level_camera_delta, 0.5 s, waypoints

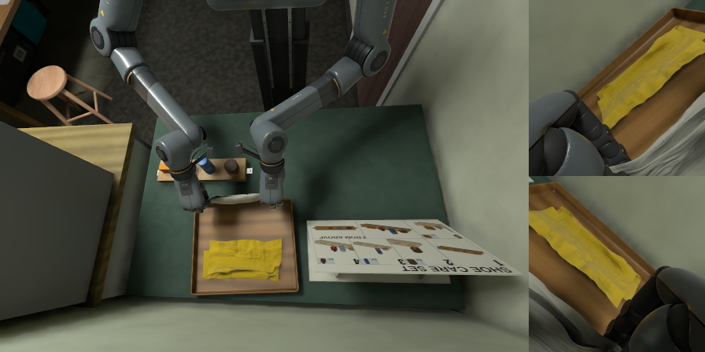R -275 735 167, -1 100 1, 11 1 -99, 1, tips 17 31 123, 24 48 124, 6 49 125, -13 47 121. L -68 736 177, 0 100 1, 4 -1 100, 0, tips 17 -33 124, 24 -49 124, 6 -49 125, -13 -48 121. Base. Camera 827, -11 94 32, 99 12 0

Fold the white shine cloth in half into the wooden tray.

R503537435499500499499t502519494i499490495m500493497r500500500 L504537435500500500500t502481494i499511495m500506497r500500500 B500500500
